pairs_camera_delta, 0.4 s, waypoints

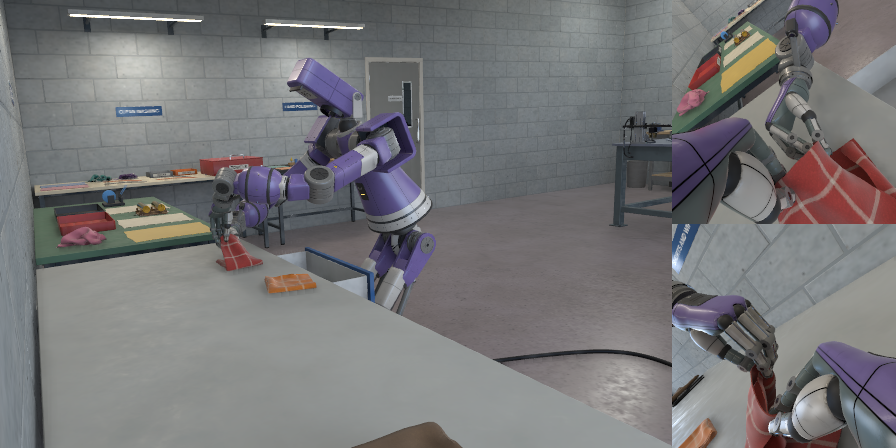R -343 71 1890, 60 40 -70, -79 15 -59, 0, tips 16 40 125, 23 51 126, 5 46 125, -12 47 122. L -367 49 1821, 6 99 15, 48 10 -87, 0, tips 17 -46 121, 18 -59 126, 4 -53 124, -13 -51 122. Base. Camera 1257, -5 -98 -18

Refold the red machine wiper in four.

R: position x=+11 y=-3 z=+12 rotation rx=-0.7 ry=+7.6 rz=+0.6 thumb thumb_x=+4 thumb_y=+37 thumb_z=-20 index index_x=-5 index_y=-24 index_z=-12 middle middle_x=+0 middle_y=-10 middle_z=-6 ring ring_x=+0 ring_y=+0 ring_z=+0 | L: position x=-2 y=+6 z=+19 rotation rx=+0.1 ry=+0.1 rz=+0.0 thumb thumb_x=+2 thumb_y=-24 thumb_z=-13 index index_x=+2 index_y=+22 index_z=-10 middle middle_x=+0 middle_y=+7 middle_z=-4 ring ring_x=+0 ring_y=+0 ring_z=+0
